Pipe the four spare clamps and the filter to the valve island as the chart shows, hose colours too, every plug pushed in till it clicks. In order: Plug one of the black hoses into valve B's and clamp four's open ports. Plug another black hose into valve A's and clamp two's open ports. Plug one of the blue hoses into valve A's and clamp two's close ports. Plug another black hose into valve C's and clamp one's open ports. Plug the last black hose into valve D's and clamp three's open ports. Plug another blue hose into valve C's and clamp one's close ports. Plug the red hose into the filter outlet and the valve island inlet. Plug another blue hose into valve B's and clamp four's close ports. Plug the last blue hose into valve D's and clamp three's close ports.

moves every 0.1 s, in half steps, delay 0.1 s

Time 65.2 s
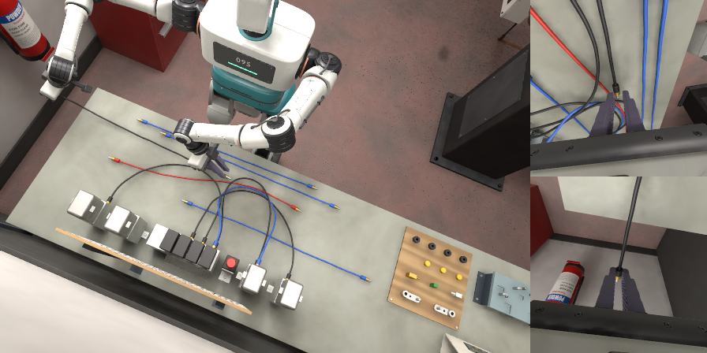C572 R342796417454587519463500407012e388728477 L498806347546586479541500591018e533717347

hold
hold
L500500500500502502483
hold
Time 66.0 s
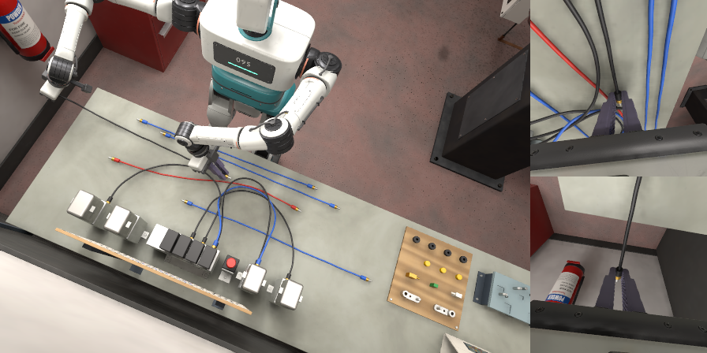C572 R342796417454587519463500407012e388728477 L498809347545587479542500591013e533718347

R502494498 L500496500
R505464495500494500500 L498468500500502500500
R510430489498488500500 L498434498500506502500
R519416481496478497500 L497414493500516502500
R527418472496468497500 L495408491500524502500
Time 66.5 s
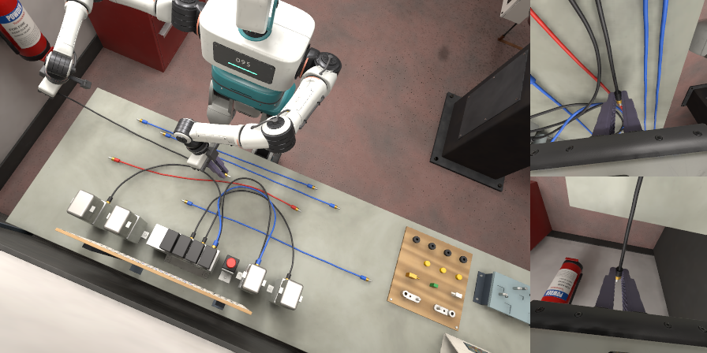C572 R343786415453587514469499405012e389727480 L497799346543587477546501589013e536710347

R534426463494464497500 L494406489499528504500
R546432457494464497500 L492406489497528504500
R559442447494464497500 L490412486497530504500
R569452436494464497500 L484424483499532504500
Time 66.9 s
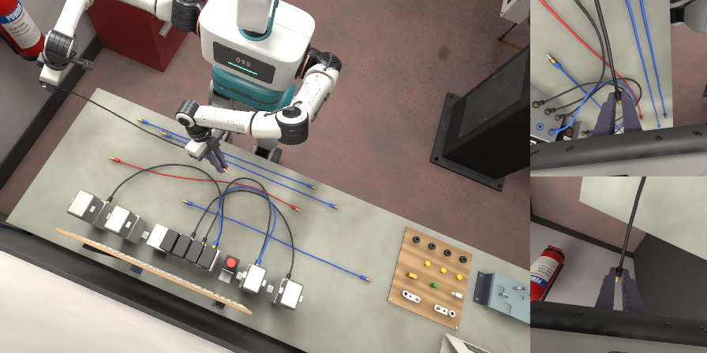C572 R352770407453588498496495400012e389727481 L495778344534588467564504577013e543697348

R576464429496466497500 L483436477499532504500
R581474428496468497500 L482448475497532506500
R585482427494470497500e496468465 L480460476497532506500
R585486427495472495500 L478468474497532506500e528484503
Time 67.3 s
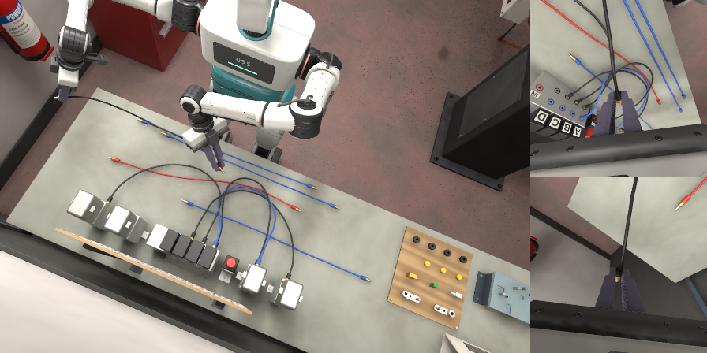C572 R370762391457589483522492403012e387721473 L492765339521589459581508558013e550692349

R585484427494472497500 L478476472499532506500
R587486427494470497500 L476480472499534506500
R587486427495472495500 L476484474499534506500
R585486427495472495500 L476484474497532506500
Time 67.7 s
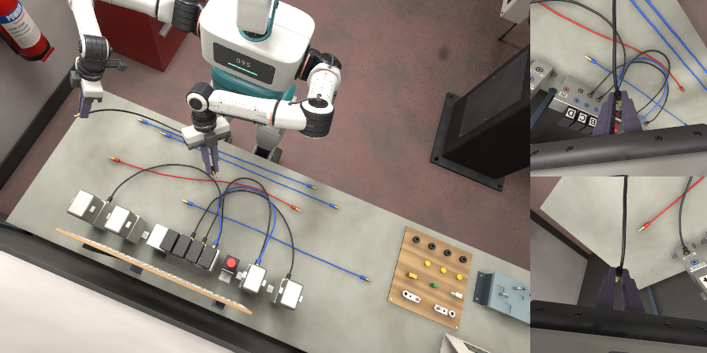C572 R389759375463588471542488410012e387714462 L487760333507589454593512536013e556691347

R585486427494472497500e507466442 L476484472497532506500
R587486429494470497500e512466441 L476484474499532506500
R587484429494470497500e516468438 L476484474499532506500
R587486427494472497500e516474438 L474488471497532508500
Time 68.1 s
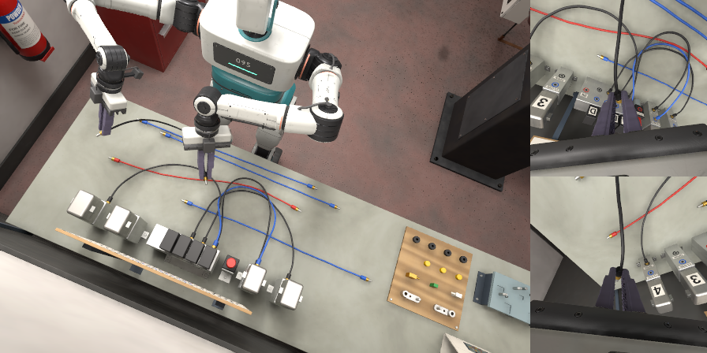C572 R409756359473588461561484422012e390706448 L481756327491588453598516512013e562692345

R585492427494472497500e519480436 L475500470497532508500
R581502424494470497500e521486436 L473516465499534506500
R573520423494470497500 L472538461499532506500
R561540423494470497500 L473558457499530506500
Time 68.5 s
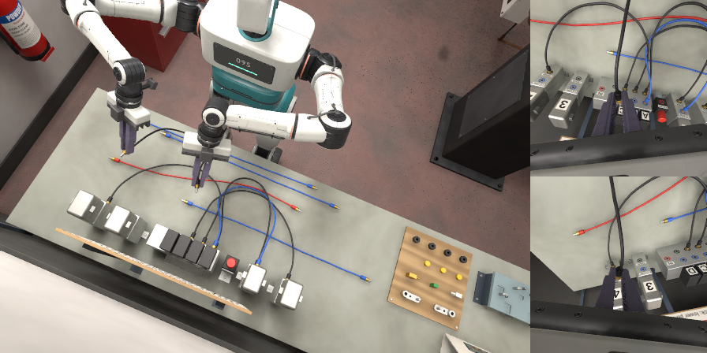C572 R428755343484587453576481438012e395703433 L475758320476587456597520486013e567698341

R538564429494472497500 L475574457497524504500
R516582438494478497500 L478582460497516504500
R496594449496482497500 L479586464499514504500
R487598455496484499500 L481586465499512504500
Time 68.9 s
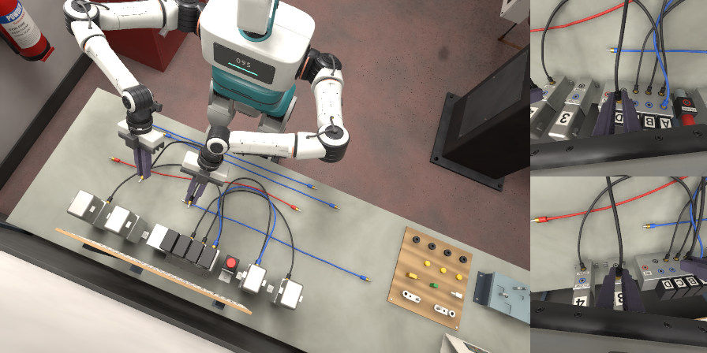C572 R435770328495586449586478454012e396712424 L470775311466585460593523470013e568710337

R481598456496488499500e502544478 L484586463500510502500
R479594456496490499500 L480580460500508502500
R477580456498494500500 L482566459
R476564460 L484550463
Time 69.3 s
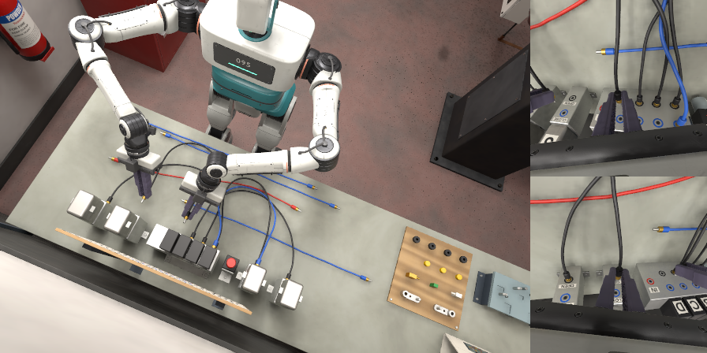C572 R432791318501585447590476462012e397721418 L466793302463585463590524464013e564722335

R484534475 L491526478
R493510493
R498500502 L500498500
hold
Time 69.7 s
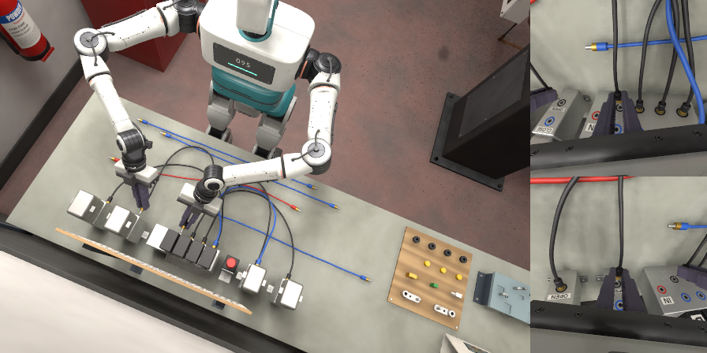C572 R430797313501585447590476463012e398724416 L465798298462585463590524464013e562724335

hold
hold
R497500493500498500500 L497500493500502498500
R494500485 L494500487502504498500
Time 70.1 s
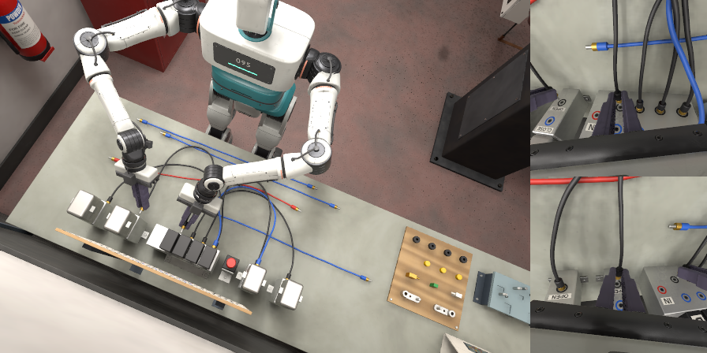C572 R429798313501585447590476463012e399724415 L465798298462585463590524464013e562724336

R493500481500498500500 L492500487
R495500483 L492498485
R493500483 L493498483
R491500480 L493500481
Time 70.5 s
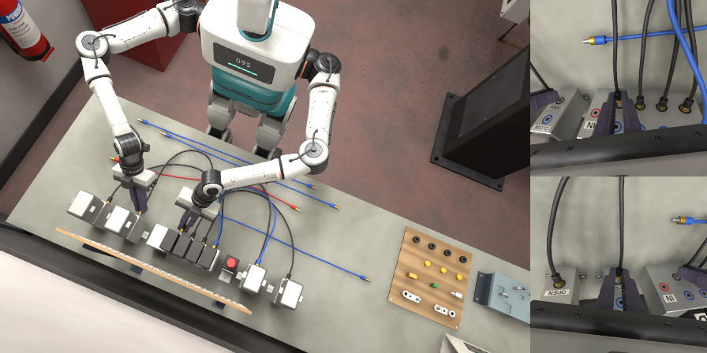C572 R428798310501585447590476464012e400725413 L463798294463586465590524462013e560725336

R488500476 L490500474
R487500469 L487500467
R485500467 L485498465
R482500463 L484500461
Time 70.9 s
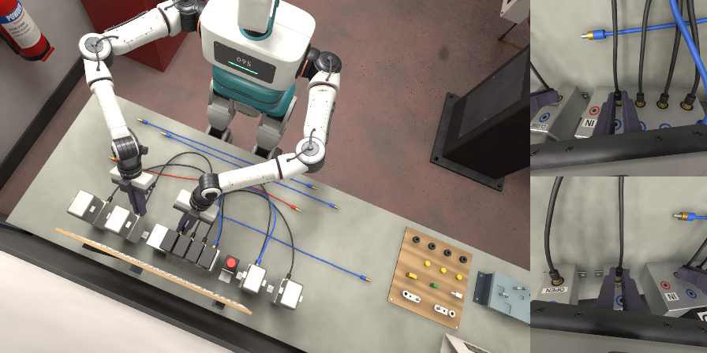C572 R428798308502586450590477464012e402726410 L463798293464587467590523463013e557727337

R482500461 L484500459
R487498469 L485498465
R489496480 L492498476
R494496489 L496498487
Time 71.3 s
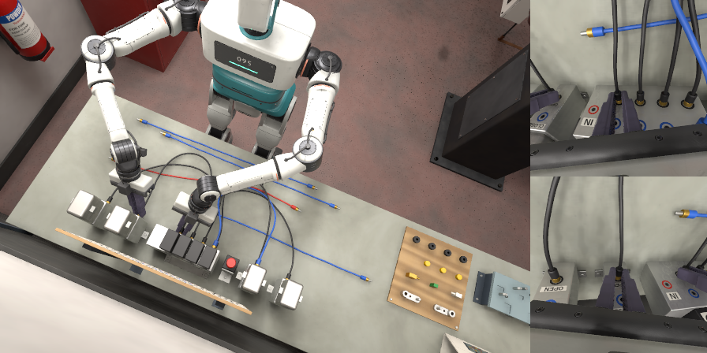C572 R427798307502587450590477463012e402726410 L462798292464587467590523463013e557727336

R496496497 L499498494
R500496502 L500498498
R499496504 L500498500
hold
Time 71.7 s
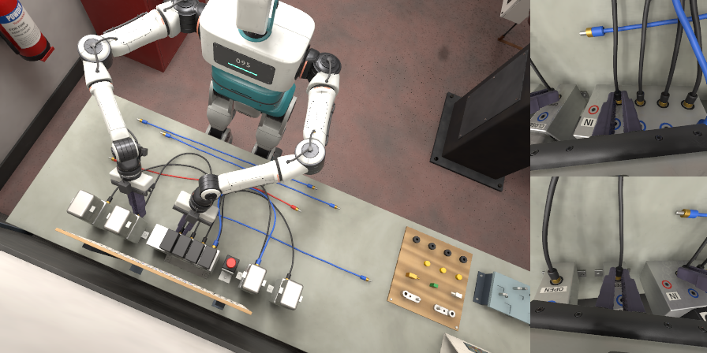C572 R427798307501585448590476464012e401725412 L462798292462586465590524462013e559726336

hold
hold
R500498502
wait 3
R500498500
hold
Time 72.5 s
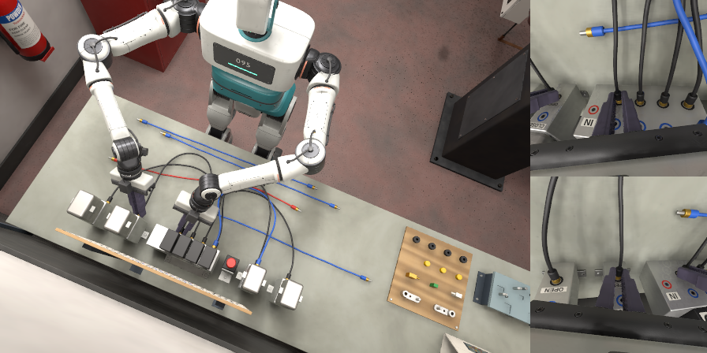C572 R427798307501585447590476464012e401726412 L462798292462586464590524462013e559726336

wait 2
R500498502500500500510 L502496500498500500510
R500500500500500500509 L502498500498500500509
L502496500500500500500
hold
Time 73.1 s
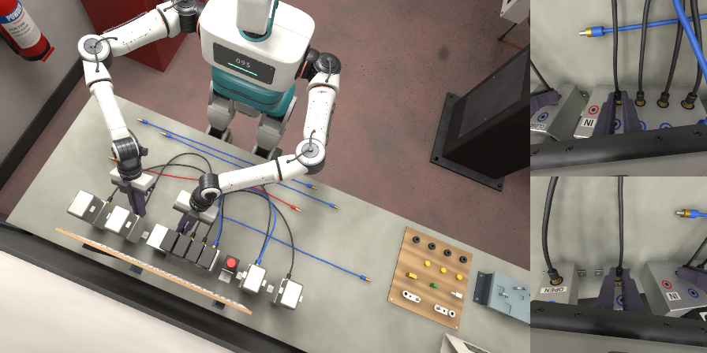C572 R427798307501585447590476464014e401726412 L462798292463585464590523462023e559726336

L500502500
R501482516 L508486511
R504452539 L522456528
R510436560 L533438546
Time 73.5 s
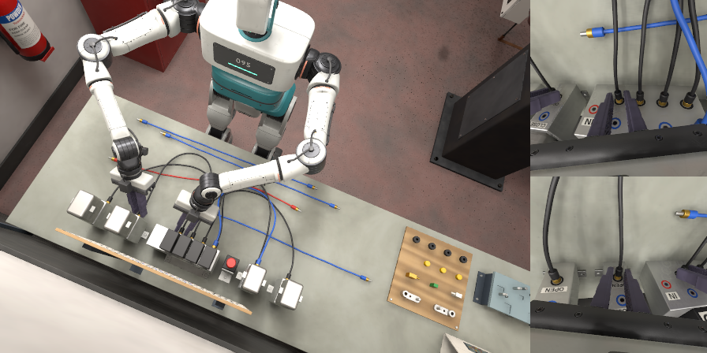C572 R427795309501585447590476464021e399723415 L464795294463586464590524462022e562723336

R520440574 L540440565
R525446581 L541444574
R527446583 L540444577
R524450577 L539450573
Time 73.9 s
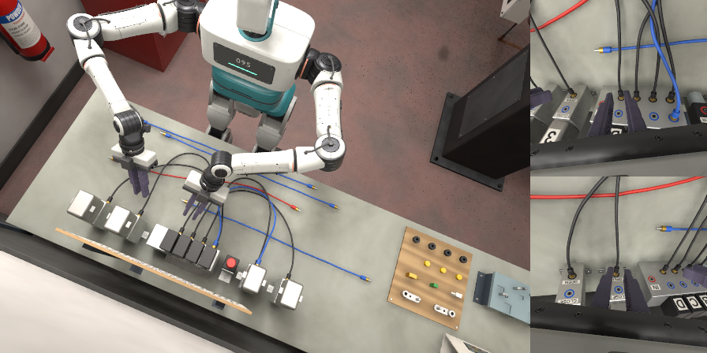C572 R432782326501585447590476464021e393717428 L472782308462585464589524462022e573713336

R522458566e489474545 L534458562
R515474545502500500500e493482529 L522474540
R505490519 L510490516
R500500502 L502500502
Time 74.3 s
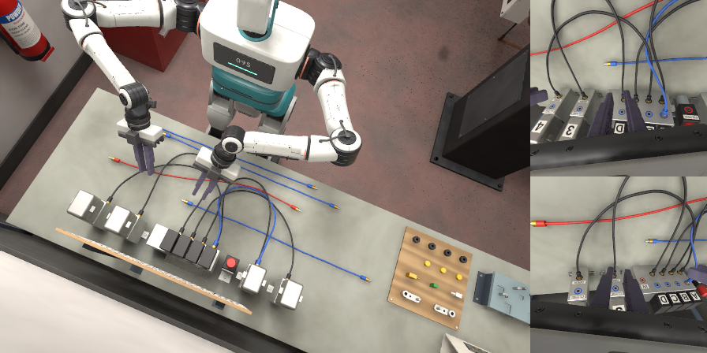C572 R435774338501584446590476464021e391714435 L478774319462585464590524462022e578709337

hold
hold
hold
B502500500
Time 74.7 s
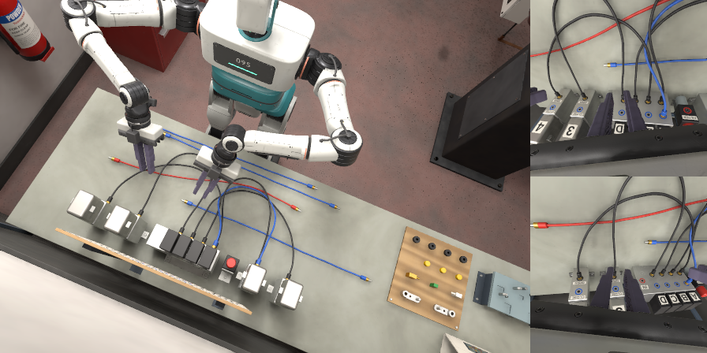C572 R435774338501585447590476464021e391714435 L478774319462585464590523462022e578709337

B511500500
B526500501
B538500501
B541500501
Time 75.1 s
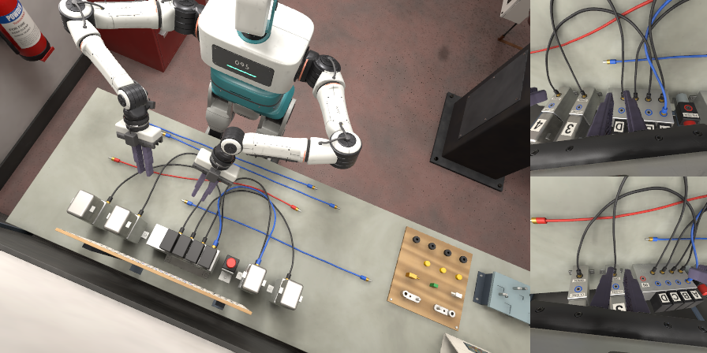C572 R433773331501585447590476464021e387714425 L476774313462585464590523462022e574709328

B533500501
B517500500
hold
hold
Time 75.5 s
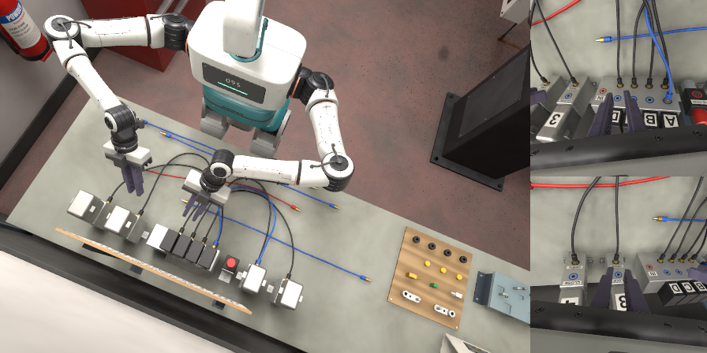C572 R428774319501585448590476464021e384714416 L471775301463586464590523463022e571709319

hold
hold
hold
hold
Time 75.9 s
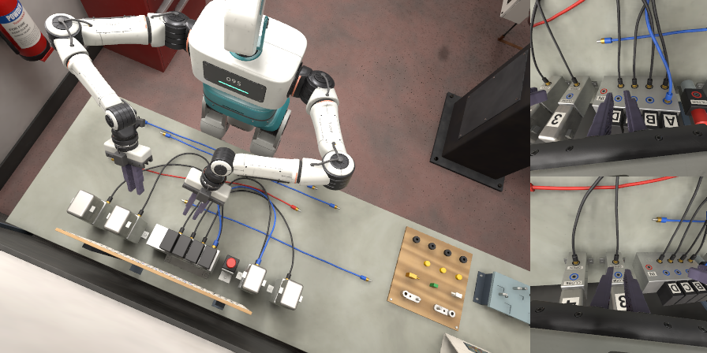C572 R428774320501585447590476464021e384714417 L471774302463586464590523462022e571709320

R508500499502510500503 L539502486500488498500
R519502497504522503500 L578508472501478496500
R527502496504528503500 L599510465501472496500
R527502496504530503500 L605510463503470496500
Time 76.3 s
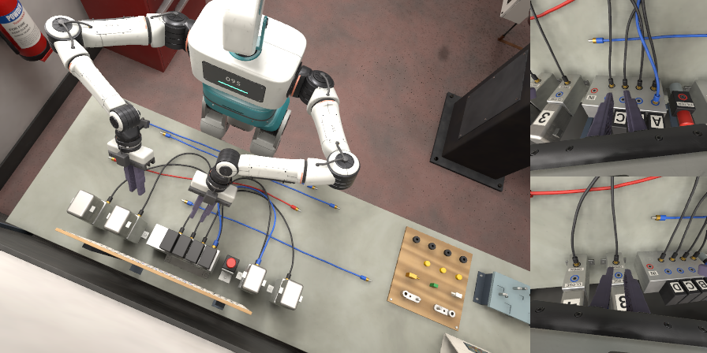C572 R431774320495586449586478454021e387711410 L482775298468586460594522473022e580709321

R527502498506530503500 L607508463503468494500
R527502498506530503500 L607510463501468492500e558496518
R529502497506530503500 L607510463501468492500
R527504498506530503500 L607508463501468494500
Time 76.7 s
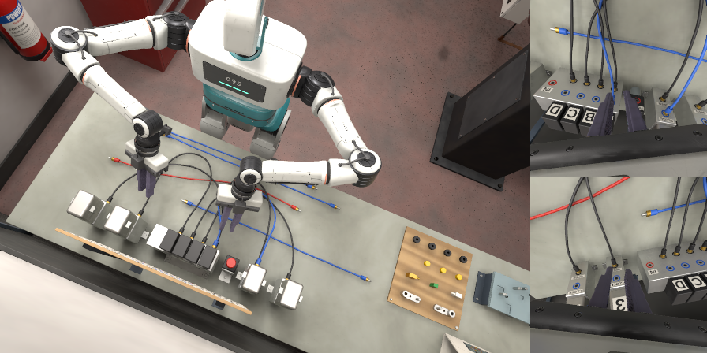C572 R437775320481587455573482434024e395707398 L506777290482588455598518496022e595710325

R527502498503530505500 L609510463501468494500
R529502499503530505500 L609510465501468494500
R529502499506530503500 L607508465501468494500
R529502499506530503500 L607508465501468494500
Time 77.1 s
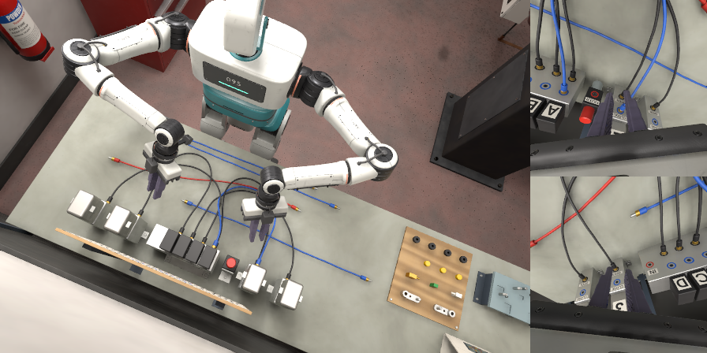C572 R443775319469588464556486419024e406705387 L530779282496589454597515520022e608714330

R528504501506530503500 L607510465501468492500e542506525
R528502501504530503500 L607510465503468492500
R529502499504530503500 L607508465501468494500
R529504499506530503500 L609508467501470494500
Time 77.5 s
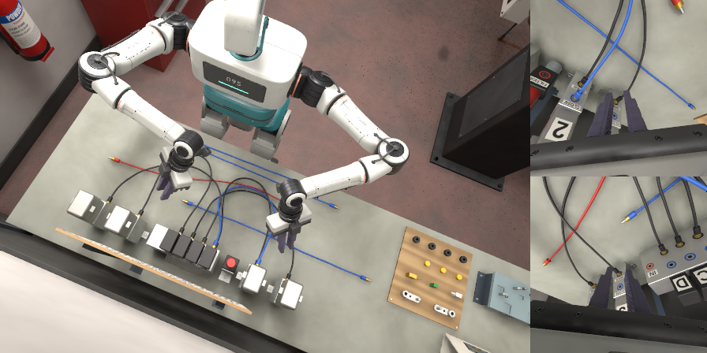C572 R449776319460588476536491407024e418704378 L554781275511589456589510544022e616716336

R530502501506530503500 L609508467501470494500
R530502501504530503500 L607508467501468494500
R528502501504530503500 L605510466501468494500
R528502501506530503500e556504477 L607510467501468494500e511502510
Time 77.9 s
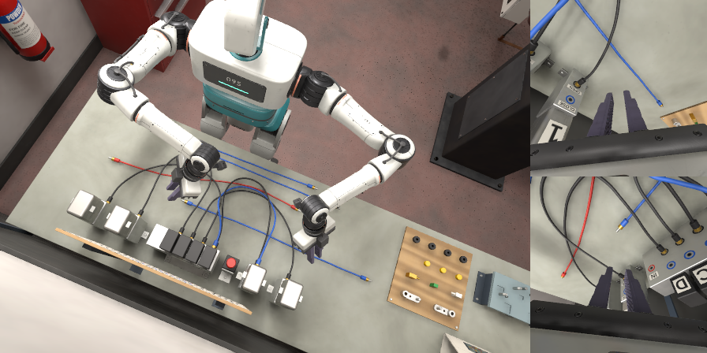C572 R456776319454588489513495401024e430706371 L578783268524589461577507564022e622720340

R530504501506530503500e562496482 L608508469501468494500
R533508499504530503500e563498484 L606506469501470494500
R531524499504528503500e557516483 L606508469501470492500
R526544500504526503500 L604510468499468492500
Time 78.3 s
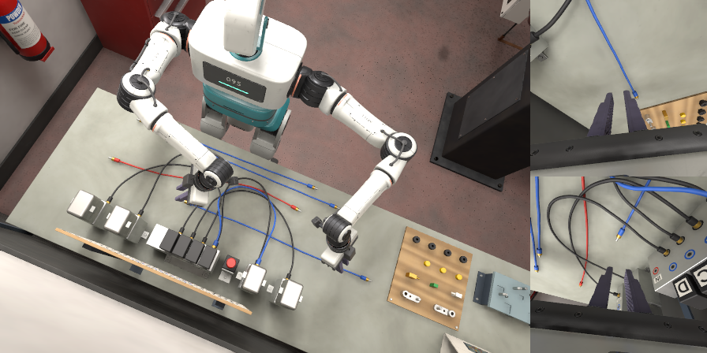C572 R463778319451587504489499401024e444707367 L603785261536588470560503580022e623720341

R518568501502516502500 L598522469499470494500
R508582499500506502500 L588538472501474496500
R502576498500502500500 L554556482501484496500
R500560498 L517564493
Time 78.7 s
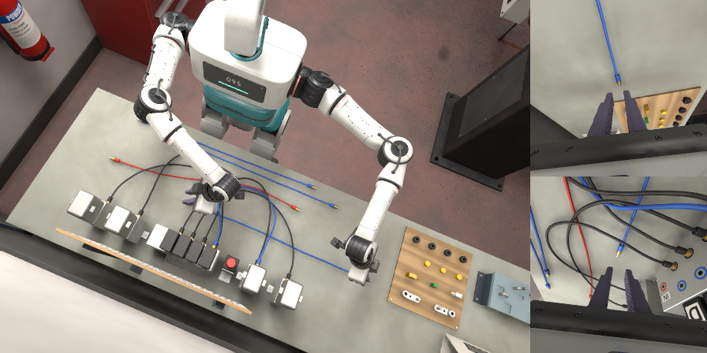C572 R466793320451586511479500402024e449718364 L623792255545587480541500591022e619723337

R500534500 L502544498
L498514500498500500500
hold
hold
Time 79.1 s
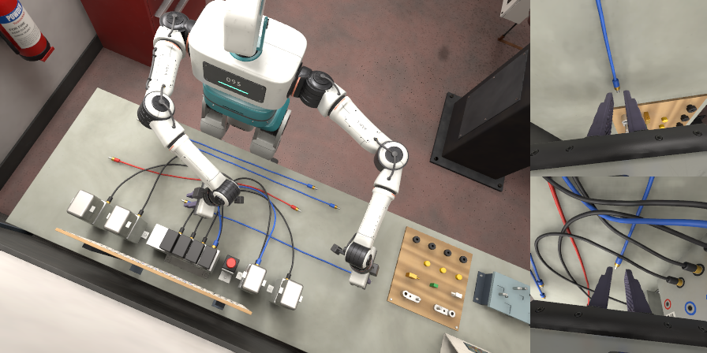C572 R466799320451586511479500402024e449720364 L624799255546587480540500592022e619725337

R479504507 L500510498
R461510516 L502520498
R461522514498500498500 L500524498
R476534510 L500524498500498500500
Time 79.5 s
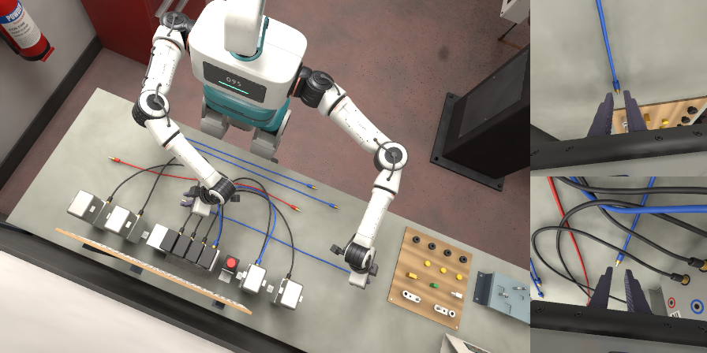C572 R461801321451587510479500402024e442720365 L624802254546587480540500592022e618726336

R493538503 L502526498
R511534496 L502524498
R528522490 L500522500
R536508488 L500516500
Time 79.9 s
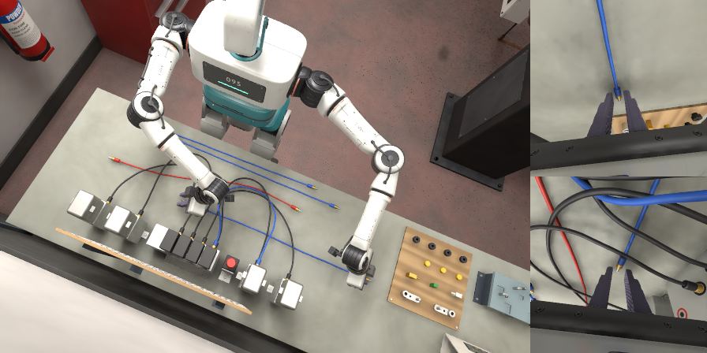C572 R461809322452587510479500402024e444724364 L625807254546587481539500592022e617727335

R526500490 L500510500
hold
hold
hold
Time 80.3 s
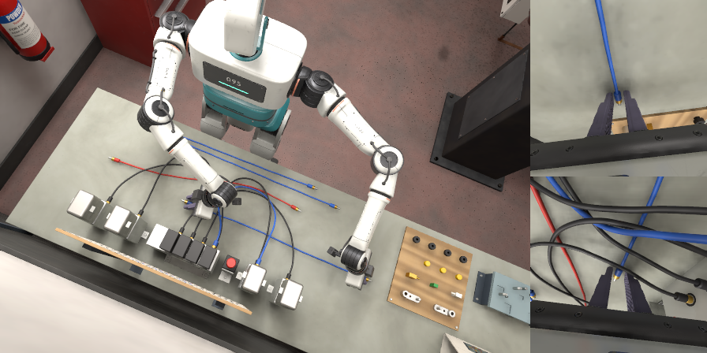C572 R465809320452587510479500402024e448725363 L625809254546586481539500592022e617728335

R500500500500500500476 L498500500500500502479
hold
hold
L500500500
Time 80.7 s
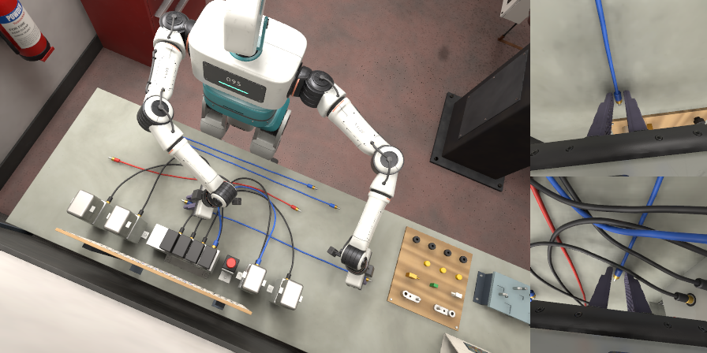C572 R465809320452587510479500402013e448725363 L625809254546587481539500592020e617728335

hold
hold
R500482500 L500480500500502498500e502488502
R500450498500496500500 L498446502500506498500e511476510
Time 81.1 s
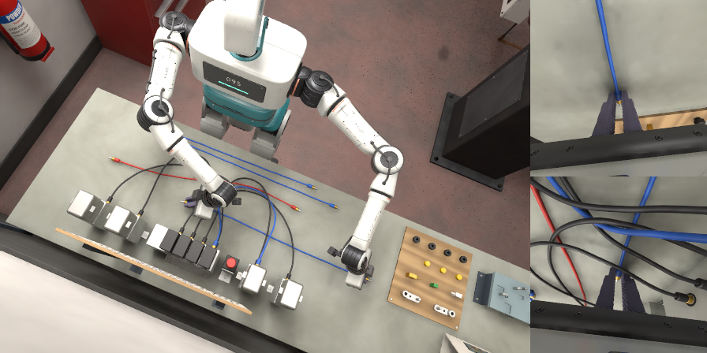C572 R465807320452587510479500402012e448724364 L624807254546587480540500592013e617727335

R500422498500490500500 L493416503500514500500
R502408498500482500500 L489402504500522500500
R502402498500476500500 L483398505500528500500
R504400499502472500500 L479398507500532500500
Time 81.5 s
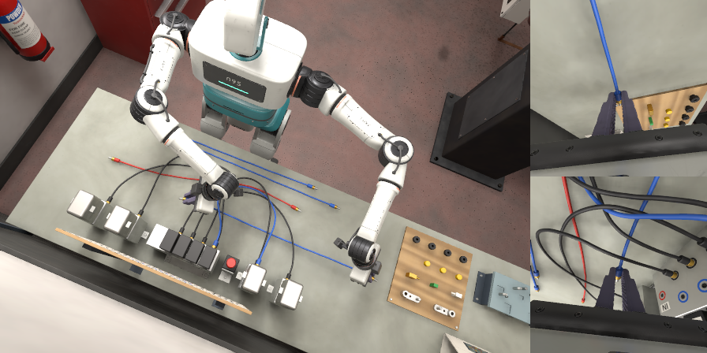C572 R466788319451587503492499400012e444712366 L622787255542587473554501584013e624722342

R507406497502470500500 L474404512502534500500
R509416497502468502500 L467418517502534498500
R511428498500468502500 L458434520500536498500
R515442496500468500500 L452448523500536500500
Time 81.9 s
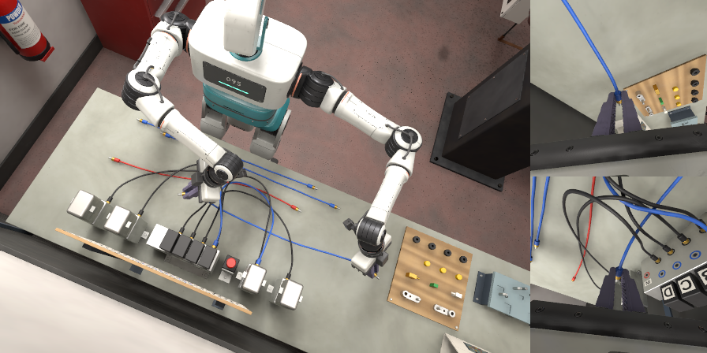C572 R468770319451587492516500401012e442701370 L614769258533587463574500567013e629720348

R517456497502466498500 L445460527502536500500
R519466497502466500500 L438470530502536500500
R521474497500466500500 L434480532502536500500
R521480497500466498500 L434484534500536500500
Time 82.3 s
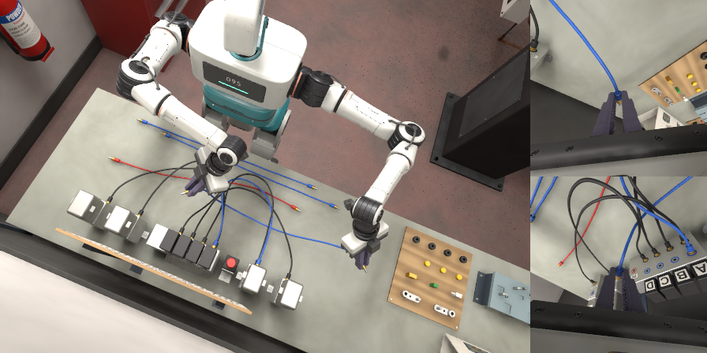C572 R472762318455587480542501409012e440696373 L601761265522587456590500544013e631721351

R521482497500468498500 L433486536502538500500
R523486498500468498500 L431486537502538500500
R525486498500466500500 L431488537502536500500
R523486498500466500500 L433488536502536500500
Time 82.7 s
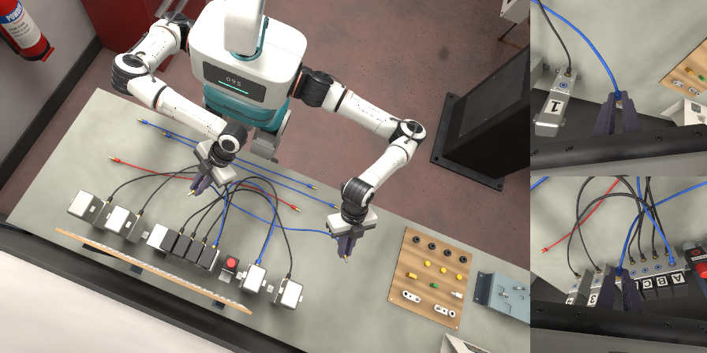C572 R477758317462587469563500423012e437694374 L586758272509587451599499517013e633722353

R521492495500466498500 L434490534502536502500
R518498489500466498500 L432496529502536502500e500492502
R511514480502466500500 L434508520502536500500e497492495
R507532471502468500500 L436522506500536500500e491492490
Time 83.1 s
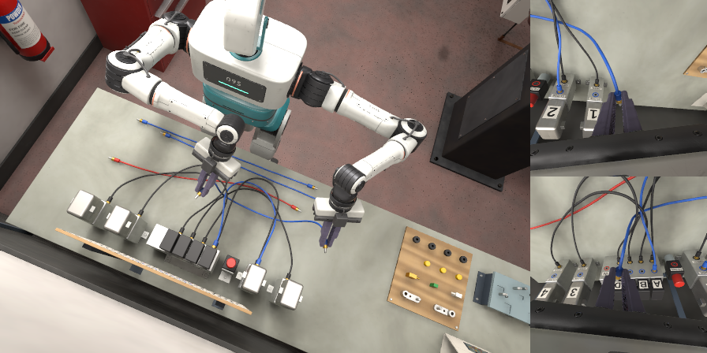C572 R481758315472587461582500442012e433694375 L571757278495587451599499489013e633721353

R497552459500472498500 L443546487502534500500
R486568449500476498500 L455566464500530502500
R481576444500482500500 L463582451500524502500
R479576444498486500500 L471584445500518502500
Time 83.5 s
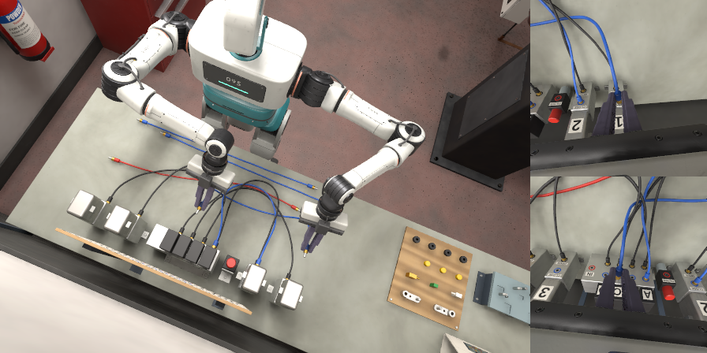C572 R478772304479588457591501458012e429704373 L560771272484588454594500467013e630721349

R480570448498490500500 L477576444500512500500
R481558454 L480564448
R487538467 L486544463
R494516487 L494520485
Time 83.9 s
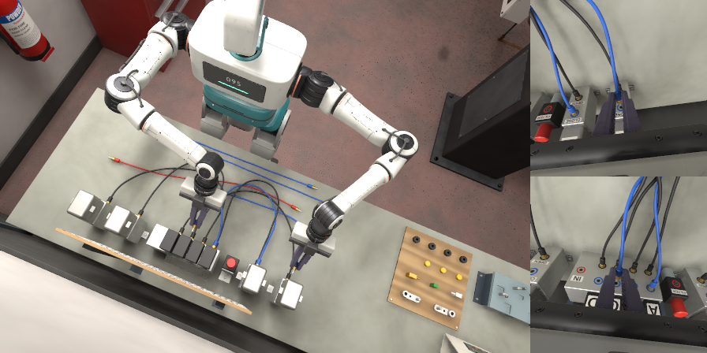C572 R475785294481588456592500462012e429712370 L556785261482588456592500462013e624721342

hold
L502498500
hold
R498500498 L501500496
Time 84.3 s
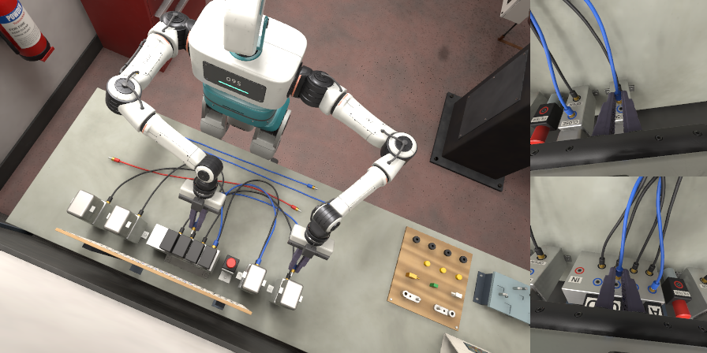C572 R475786294481588455593500462012e429712370 L556786261482588455592500462013e624721342

R495498491 L496500489500502500500
R494496485500498498500 L493498481500506502500
R493498483 L491500478
R492498485 L493500483
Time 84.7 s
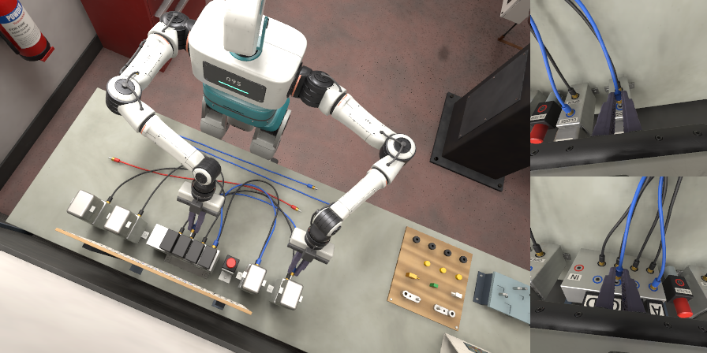C572 R473785291483588456593500463012e429713370 L555786258480587456591501459013e622721340

R492498485 L493500483
R493500481 L493498479e484488487
R488498472 L490498472
R485498467 L489498470
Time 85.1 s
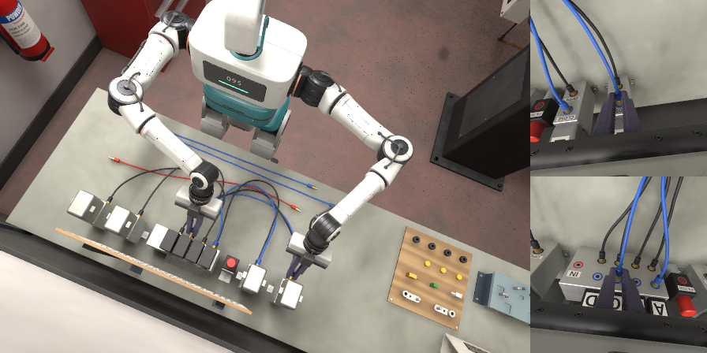C572 R472785289483589457593500463012e430714369 L553786255480588457591501459013e619719337

R485498465 L487498466
R482498459 L484498459
R482498459
R484498461 L489498468491500503500
